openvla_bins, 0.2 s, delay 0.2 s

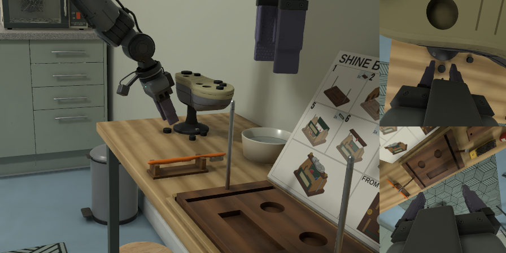R 110 -89 588, -4 96 28, 8 28 -96, 94. L -55 -26 1228, 35 83 42, 40 28 -88, 38. Base. Camera 367, 4 -96 -28

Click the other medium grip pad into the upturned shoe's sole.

128 128 128 128 128 128 255 128 133 129 128 128 128 104 128 128 128
